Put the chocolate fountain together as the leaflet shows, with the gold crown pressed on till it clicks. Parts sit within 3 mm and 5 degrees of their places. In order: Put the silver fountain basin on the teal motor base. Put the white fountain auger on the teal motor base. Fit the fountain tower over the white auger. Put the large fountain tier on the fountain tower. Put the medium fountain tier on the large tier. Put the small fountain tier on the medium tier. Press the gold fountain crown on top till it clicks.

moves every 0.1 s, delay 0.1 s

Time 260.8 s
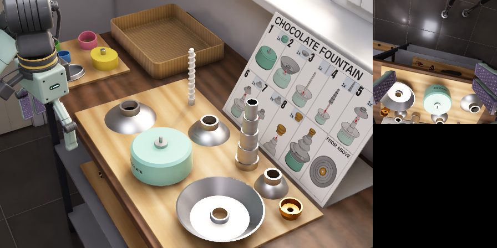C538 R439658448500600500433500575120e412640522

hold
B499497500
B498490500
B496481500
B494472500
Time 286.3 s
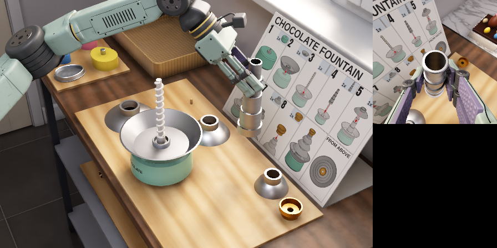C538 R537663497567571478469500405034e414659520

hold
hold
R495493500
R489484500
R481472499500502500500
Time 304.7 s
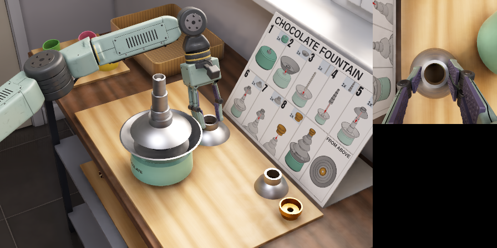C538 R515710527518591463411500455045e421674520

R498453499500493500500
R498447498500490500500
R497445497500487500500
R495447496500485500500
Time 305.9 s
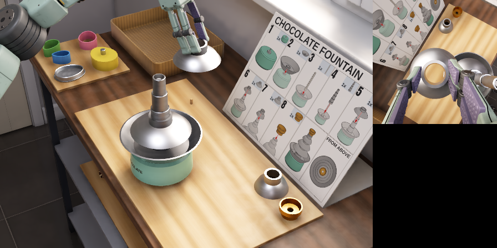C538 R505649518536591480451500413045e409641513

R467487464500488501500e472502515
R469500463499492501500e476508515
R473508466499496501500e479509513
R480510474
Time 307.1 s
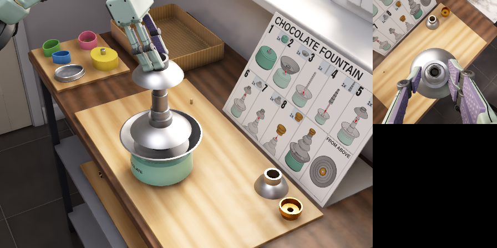C538 R485646494539591487469500405045e391643522

R501530501
R500528501
R499522500
R499516500
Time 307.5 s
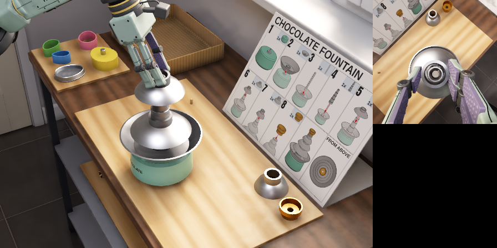C538 R486657495539591487469500405045e389649526

R500513500
R500513500
R500514500
R500515500
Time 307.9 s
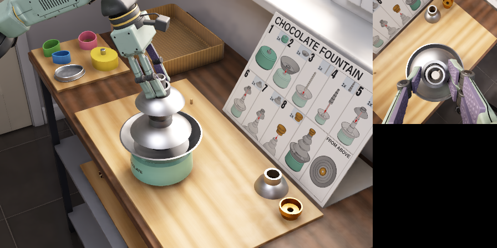C538 R486664495539591487469500405045e388652528

R500515500
R500514500
R500512500
R500507500
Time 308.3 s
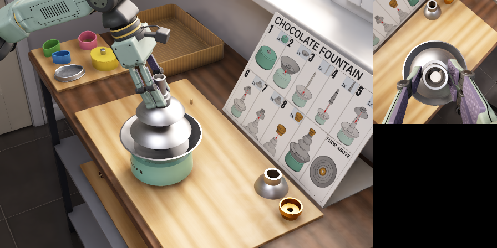C538 R486670495539591487469500405045e386655530

hold
R500501500
hold
R500501500500500500515
hold
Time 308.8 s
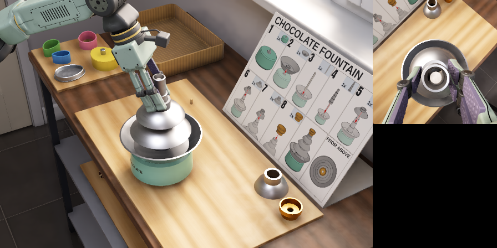C538 R486672495539591487469500405045e386656530

hold
hold
hold
hold
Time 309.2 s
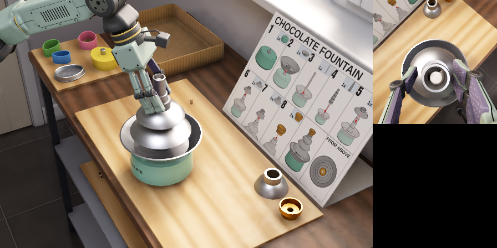C538 R486672495539591487469500405060e386656530

R498491501
R500483500500498500500
R516482496500492500500
R535487490500486500500e534487485
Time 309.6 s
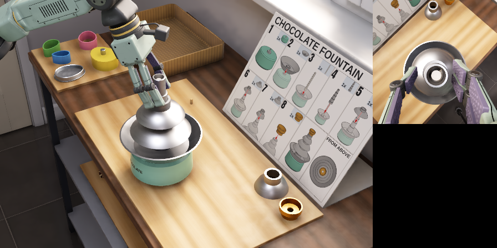C538 R486667495539591488471500404060e386654529

R542492488500482500500e543492483
R540495488500481500500e543497482
R536497489501481500500e540498481
R535499489501481499497e534495480
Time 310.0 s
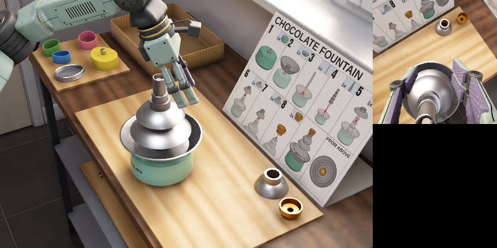C538 R503664490540592498497500400060e402650522

R533502490500481499500e530494479
R530503491500481499500e532501479
R530505490500481499500e532502478
R529508490501481500500e528499476
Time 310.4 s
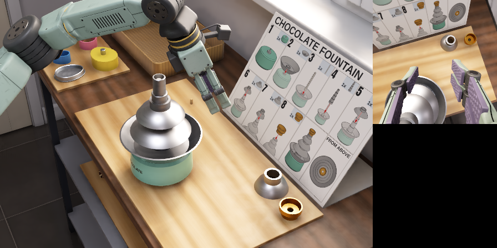C538 R517665486539592509524500403057e417649513

R527509490501481500500
R526511490500481499500
R526515491500481499500
R524517492500481499500
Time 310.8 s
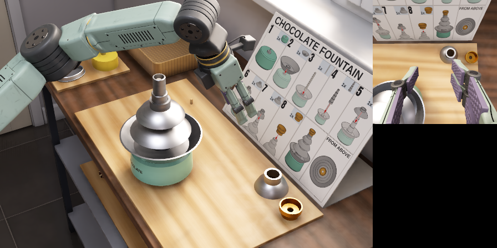C538 R528669481535592520551500414057e429648502

R522520492501482499500
R521522493501482500500
R520526494500482500500
R518528494500482499500
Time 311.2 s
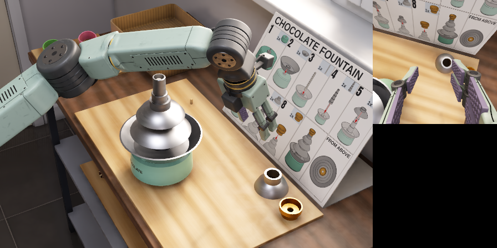C538 R538678478528592529572500431057e439651490

R517531495500481499500
R517533496500482500500
R516537498500482500500
R514537499501484500500
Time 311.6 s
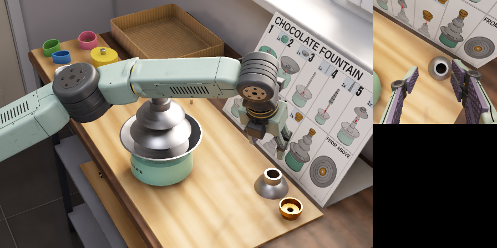C538 R545692476518592536589500454057e448658478

R511530500501488499500
R508521500500493499500
R504510500500497500500
R501504500
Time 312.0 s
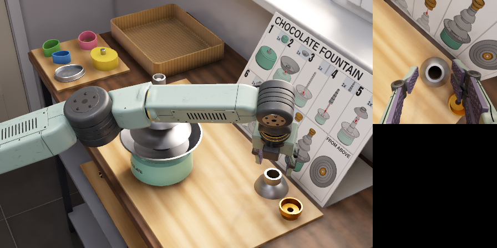C538 R550703476513591538595500468057e454665468

hold
hold
hold
hold
R500506500
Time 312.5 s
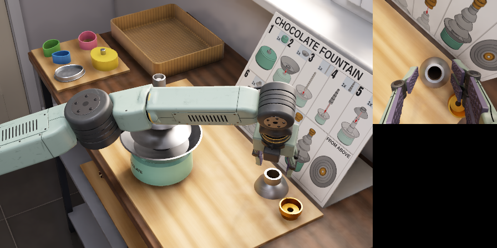C538 R550704476513591539595500469057e455666467

R500512500
R500515501
R500514500500500500491
R500512500
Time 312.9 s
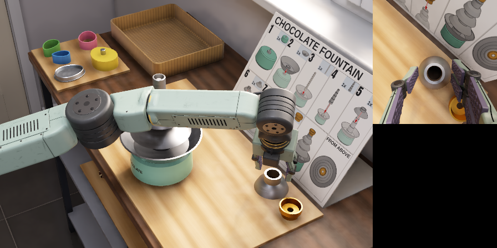C538 R550708476513591539595500468057e454667469

R500508500
R500504500
hold
hold
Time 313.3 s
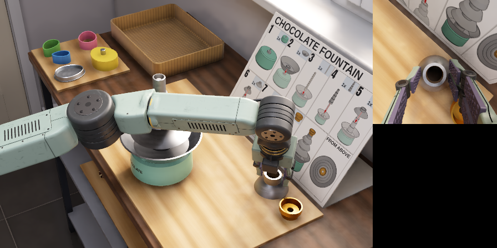C538 R550711476513591539595500469048e454669471

R500500500500500500460
R500500500500500500460
R500500500500500500460
R500500500500500500460
R500500500500500500490
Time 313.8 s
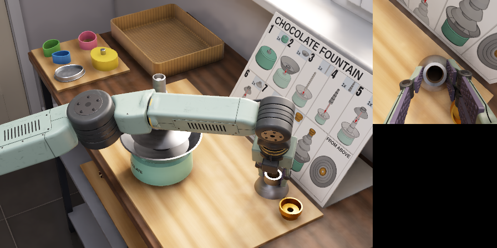C538 R550711476513591539595500469039e454669471

R500500500500500500490
R500500500500500500490
hold
hold
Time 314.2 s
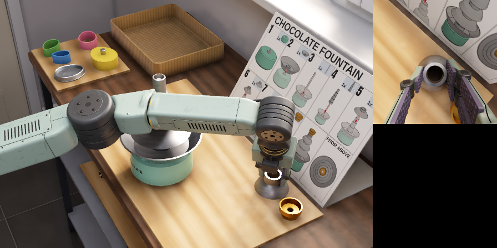C538 R550711476513591539595500469038e454669471

hold
R500490500
R499479500
R498463500
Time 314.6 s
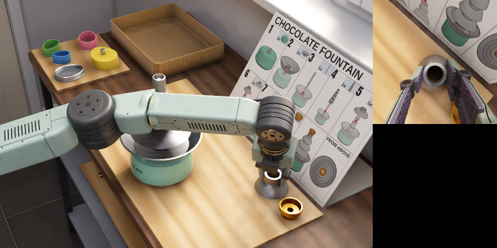C538 R550710477512591539595500469037e454669470

R496453501500501500500
R494447503500503500500
R491447505500506499500
R487449507500508500500
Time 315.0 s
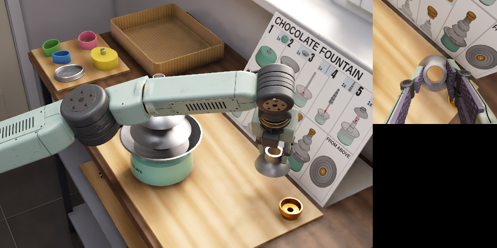C538 R548691477513591538594500467037e454660464

R483450510500509500500
R478453512500510500500
R473455515501512500500
R469460518500512500500
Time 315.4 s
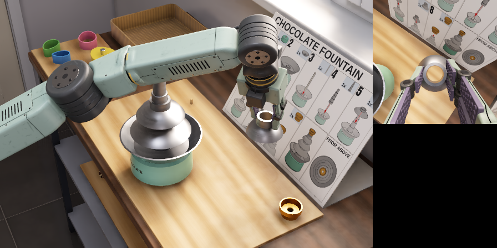C538 R541670481519591536589500454037e447649471

R466464520499512501500
R463468522499512501500
R460471522500511501500
R457476520500510500500e463490538
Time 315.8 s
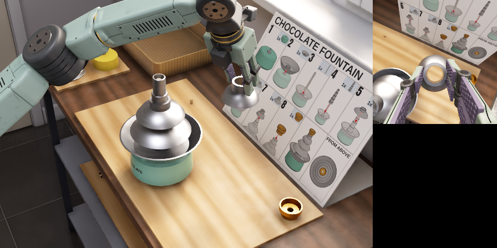C538 R527654489525591532579500439037e433640488

R455479518500510501500e462495536
R452485514499509501500e461497534
R450490508499507501500e460499531
R451496500
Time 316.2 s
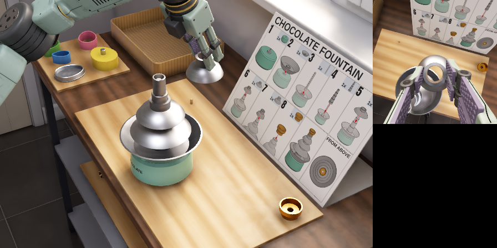C538 R507645496530591528569500427037e416636504

R455501495499501501500
R465504493
R477505494
R490504496
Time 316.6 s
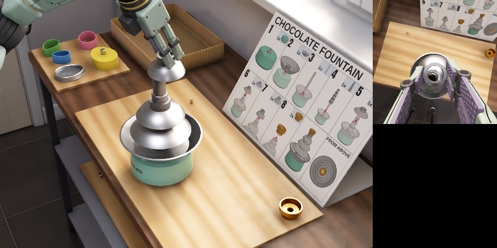C538 R488644495531591527566500425037e401636514

R497502499
hold
hold
R501503500
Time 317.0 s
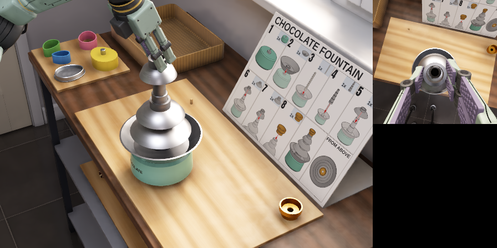C538 R485645494530591527566500425037e400637515

R501507501
R500512501
R500514501
R500513500
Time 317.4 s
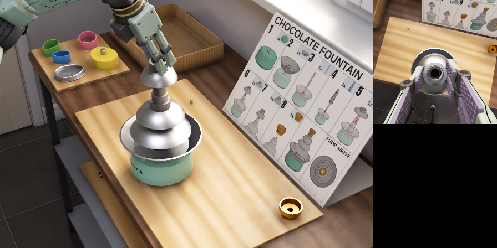C538 R486648494531591527566500425037e399638516

R500511500
R500512499
R500514500
R500516500
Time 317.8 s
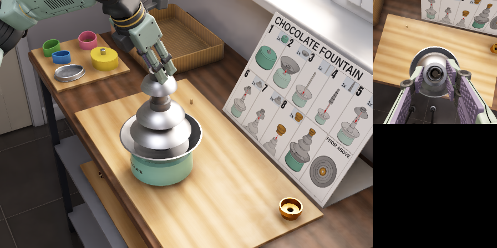C538 R486653494531591527566500425037e398641518

R500515500e499510507
R500514500e501509506
R500512500
R500508500
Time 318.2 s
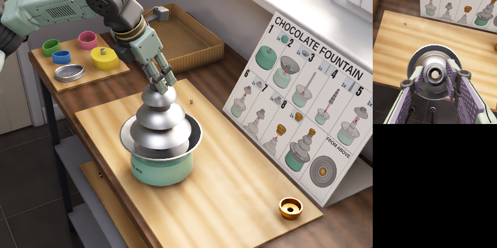C538 R486660494531591527566500425037e398644520

hold
hold
R500501500500500500516
hold
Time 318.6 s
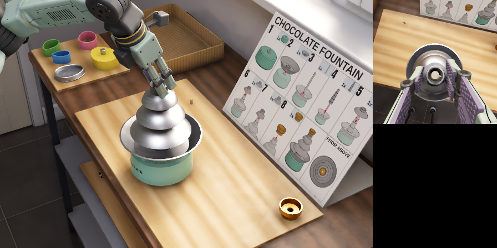C538 R486662494531591527566500425037e398645521

hold
hold
hold
hold
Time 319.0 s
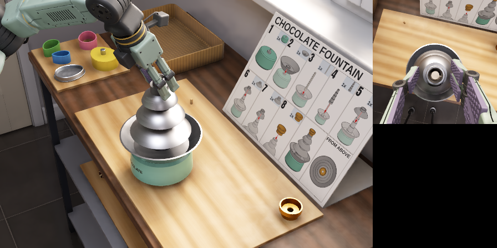C538 R486662494531591527566500425054e398645521

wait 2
R497491497500500500514
R495482493
R495472483
R498467474
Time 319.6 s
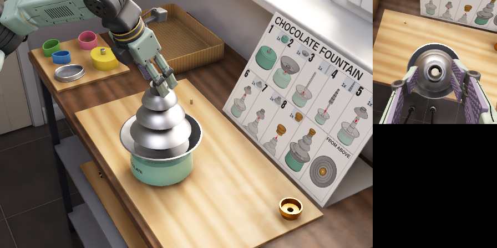C538 R485658493531591527566500425060e398643520

R510478466500499500500
R524493462500497500500e533489473
R534509467500496501500e538498475
R538519473500496500500e536503478
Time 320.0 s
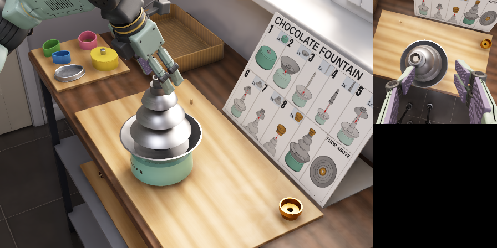C538 R489649479530591527568500427068e406636510

R539526478500496499500
R539529482500496499500
R540531485500496499500
R539533487500495499500
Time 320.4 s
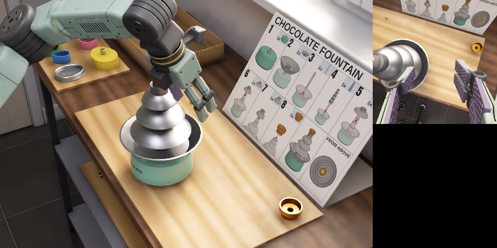C538 R505659469528592529573500431068e421638501

R538534489500495499500
R538535491500496499500
R539536492500495499500
R539536493500495500500
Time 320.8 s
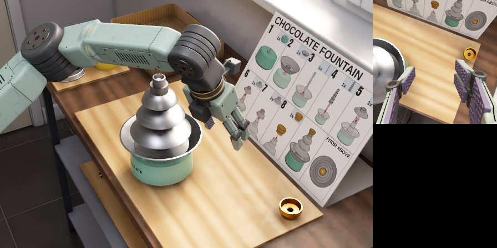C538 R522673464525591531577500437068e434644492

R538536493500496500500
R537537493500497499500
R537537493500497498500
R537537493500497499500
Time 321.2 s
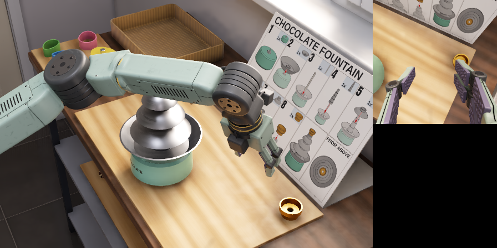C538 R538688461523592533582501442068e446653480

R535536492500498499500
R531533491
R524525492
R516517494
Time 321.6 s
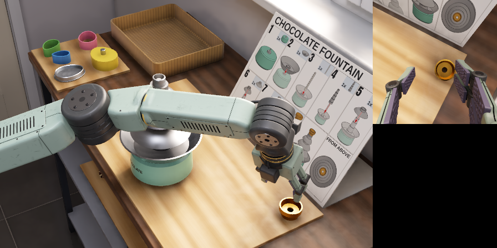C538 R552703457522592534584500445068e455664464

R508509497
R503504500
hold
R501500501500500500500
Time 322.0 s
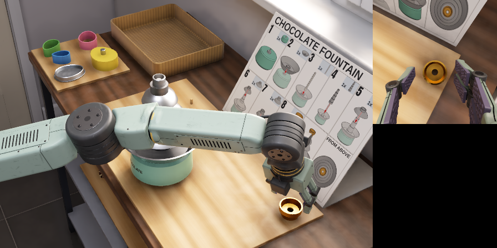C538 R557707455523591534583500445068e457667457

R501500500
hold
R500501500
R500507500
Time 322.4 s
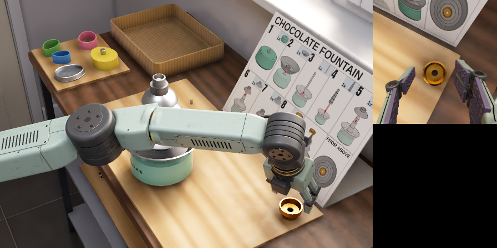C538 R557707456522591534583500445068e457667456

R501513500
R501516500
R500516500500500500491
R499512500
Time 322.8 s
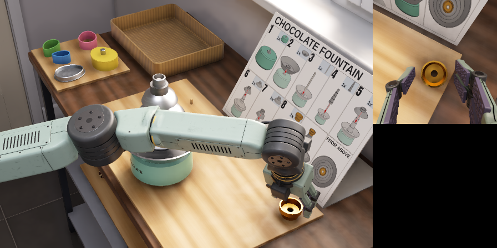C538 R557712455523591534583500445068e457669458

R500508500
R500504500
hold
R500500500
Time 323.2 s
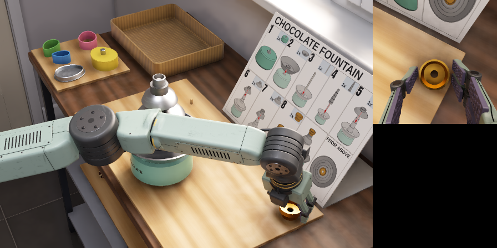C538 R557716455523591534583500445059e457671460

R500500500500500500460
R500500500500500500460
R500500500500500500460
R500500500500500500460
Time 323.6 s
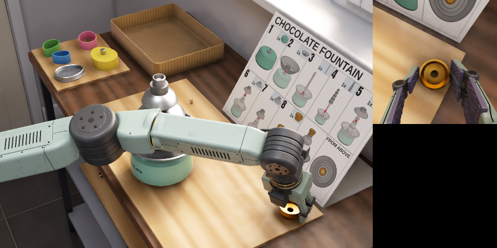C538 R557716456523591534583500445051e457671460

R500500500500500500490
R500500500500500500490
R500500500500500500490
hold
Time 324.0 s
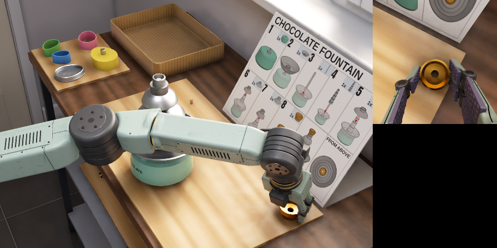C538 R557716456523591534583500445048e457671460

hold
hold
R498491501
R495480503
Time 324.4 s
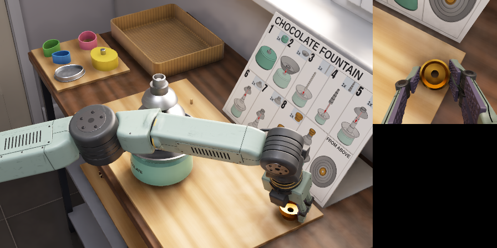C538 R557716456523591534583500445048e457671460

R487467508
R480458512
R476453515500502500500
R474453515500503501500
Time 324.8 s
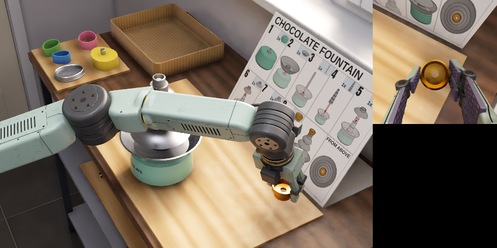C538 R551701459523591534583499444048e454663467

R473455516500503501500
R472456516500504501500
R470457517500504501500
R469457517500504501500
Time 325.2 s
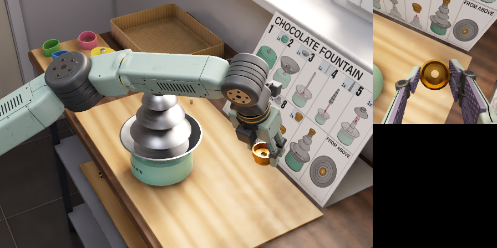C538 R539681466525591533580500440048e445652479

R468460517500505501500
R466461518500505501500e474483524
R464463519499505500500
R463465520499505500500
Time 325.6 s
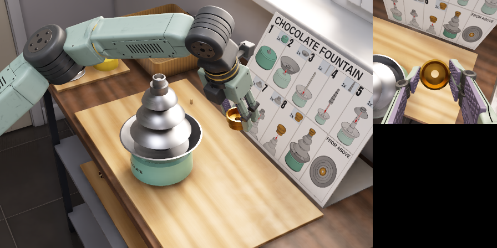C538 R525664473527591531575500434048e434643490

R460467521500505501500
R458472521500505501500e468490524
R457478523500504501500e467495526
R454483525500504501500e463498528
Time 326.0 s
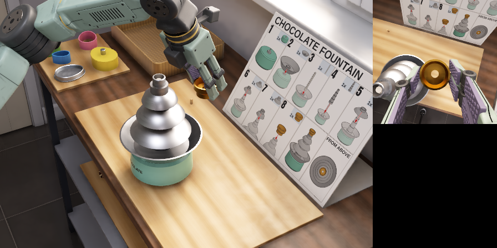C538 R508651482530591528570499429048e420637501

R455491524500503501500e463501527
R458498523500502501500
R469503518500502501500
R480505512
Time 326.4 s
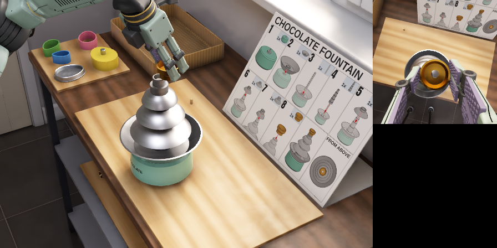C538 R490648492531591528567500426048e404637513

R490504506
hold
hold
hold
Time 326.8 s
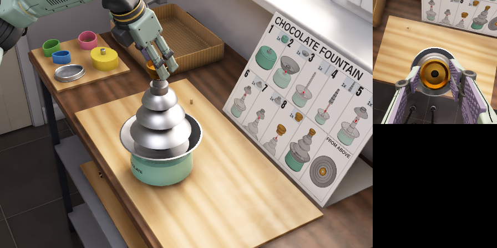C538 R486650494530591527566500425048e399639516

R500501501498500501500
R500503501
R500505501498500501500
R499506501
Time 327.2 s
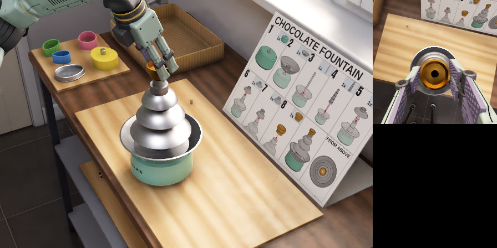C538 R486650494529592525566499425048e399639516

R500506500
R500507500
R500509500
R501511501
